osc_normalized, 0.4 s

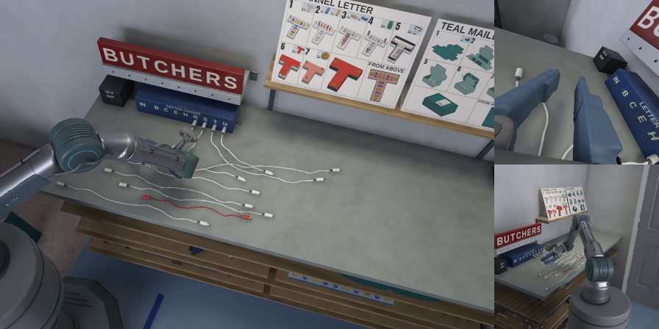R 544 -320 91, 50 79 -35, 87 -47 17, 29. Base. Camera -294 -729 1255, 57 1 -82, 12 -99 7

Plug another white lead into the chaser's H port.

[-0.126, 0.265, -0.169, 0.000, -0.012, 0.472, 0.26, 0.000, 0.000, 0.000]
